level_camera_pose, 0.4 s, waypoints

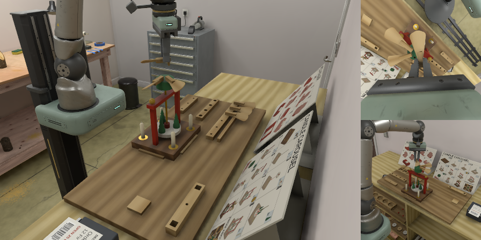R -47 220 796, -1 100 6, -28 -6 96, 10. Base. Camera 1381, -1 48 88, 100 1 0
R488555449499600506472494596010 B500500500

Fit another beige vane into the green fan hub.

R481558445502600508498492600000
